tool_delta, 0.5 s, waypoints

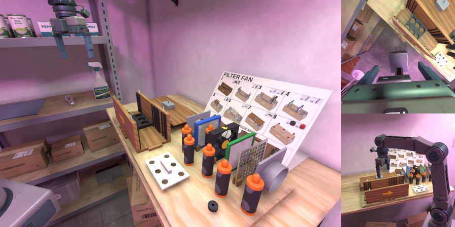R -354 39 631, 0 100 0, 97 0 -25, 110. Base. Camera 416, -2 42 91, 100 4 0

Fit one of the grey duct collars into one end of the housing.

R500502500500500500500 B544495362
